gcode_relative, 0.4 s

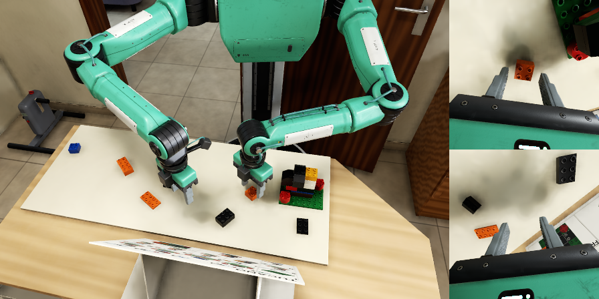R 638 -258 110, 0 1 -100, 71 71 1, 52. L 576 -64 50, 1 0 -100, 73 69 1, 52. Base. Camera 1188 -89 877, -68 -5 -73, -3 100 -5

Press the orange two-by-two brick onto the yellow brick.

T2 G91 G1 X-0.6 Y0.1 Z-6.3
